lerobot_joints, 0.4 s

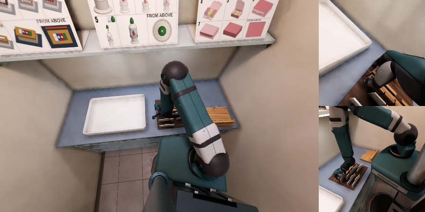R joints -37 58 125 -40 11, 405 283 100, -6 11 -99, 89 46 0, 16, tips 15 25 124, 15 68 126, 6 44 75. Torso joints 870. Base. Camera 3 185 964, 47 9 -88, 18 -98 0
{"j1.pos": -36.6, "j2.pos": 58.3, "j3.pos": 124.6, "j4.pos": -40.3, "j5.pos": 11.3, "grip.pos": 16, "thumb_x.pos": 15.5, "thumb_y.pos": 25.4, "thumb_z.pos": 124.1, "index_x.pos": 15.0, "index_y.pos": 68.3, "index_z.pos": 125.6, "middle_x.pos": 6.4, "middle_y.pos": 43.5, "middle_z.pos": 74.6, "t1.pos": 870.3, "forward.pos": 0.0, "left.pos": 0.0, "turn_left.pos": 0.0}

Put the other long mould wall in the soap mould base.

{"j1.pos": -35.6, "j2.pos": 64.3, "j3.pos": 121.3, "j4.pos": -42.9, "j5.pos": 10.2, "grip.pos": 16, "thumb_x.pos": 15.6, "thumb_y.pos": 25.3, "thumb_z.pos": 124.1, "index_x.pos": 15.3, "index_y.pos": 68.5, "index_z.pos": 124.8, "middle_x.pos": 6.3, "middle_y.pos": 43.5, "middle_z.pos": 74.8, "t1.pos": 870.4, "forward.pos": 0.0, "left.pos": 0.0, "turn_left.pos": 0.0}
